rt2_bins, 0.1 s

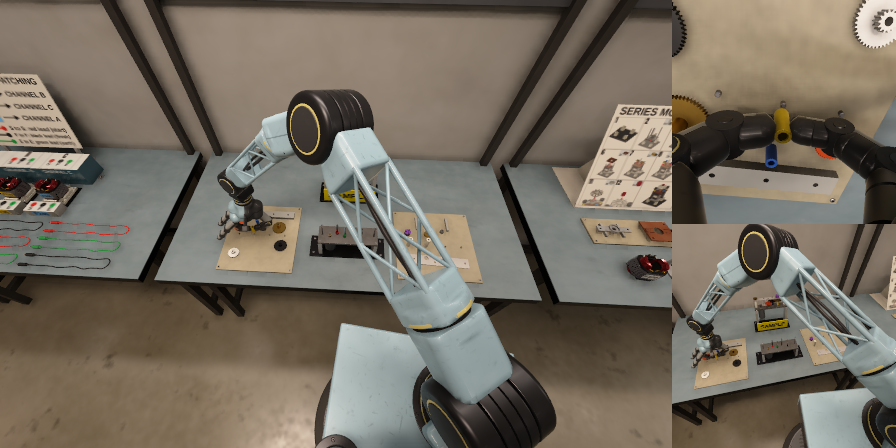R 534 631 905, -2 7 -100, -28 96 7, 8, tips 0 -18 157, 30 116 165, 0 13 159, -30 118 162. Base. Camera 11 217 1791, 56 10 -82, 17 -99 0

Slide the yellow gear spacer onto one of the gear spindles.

0 128 116 140 128 128 114 255 128 128 128 128 126 129 128 128 128 128 126 129 128 128 128
